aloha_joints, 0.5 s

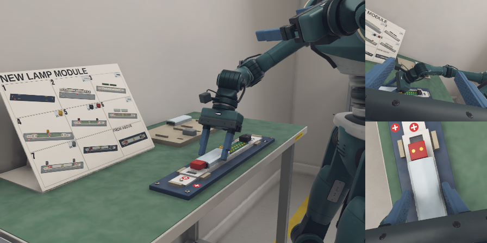R joints 53 6 -79 86 -135 68 17, 440 120 892, 23 38 -90, 86 -51 0, 57. L joints -7 30 53 134 -61 84 -11, 311 284 1226, 53 -84 -7, -77 -51 38, 110. Torso joints 486. Base. Camera 484 1054 1197, 4 -97 -23, -100 -4 0
[-0.131, 0.528, 0.918, 2.337, -1.064, 1.459, -0.186, 1.00, 0.920, 0.113, -1.372, 1.503, -2.353, 1.182, 0.295, 0.52, 0.486, 0.000, 0.000, 0.000]

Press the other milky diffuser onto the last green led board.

[-0.131, 0.528, 0.917, 2.338, -1.064, 1.458, -0.186, 1.00, 0.974, 0.233, -1.314, 1.663, -2.271, 1.268, 0.290, 0.55, 0.486, 0.000, 0.000, 0.000]
